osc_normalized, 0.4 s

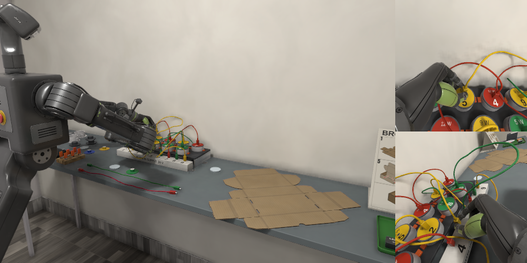R 575 -115 873, 79 9 -60, 13 -99 1, 1, tips 14 35 124, 16 57 126, 7 45 64, -10 43 56, -22 42 51. L 728 -16 915, 19 -64 -74, -96 -27 -1, 1, tips 15 -36 124, 16 -58 125, 7 -45 63, -10 -43 56, -22 -42 51. Base. Camera -522 -1027 1339, 83 49 -26, 51 -86 0

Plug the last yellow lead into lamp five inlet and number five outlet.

[0.000, 0.000, 0.000, 0.000, 0.000, 0.000, 1.00, 0.000, 0.000, 0.000, 0.000, 0.000, 0.000, 0.000, 0.000, 0.000, 0.000, 0.000, 0.000, 0.000, 0.000, 0.000, -0.007, -0.003, 0.002, 0.000, 0.000, 0.000, 1.00, 0.000, 0.000, 0.000, 0.000, 0.000, 0.000, 0.000, 0.000, 0.000, 0.000, 0.000, 0.000, 0.000, 0.000, 0.000, 0.000, 0.000, 0.000]
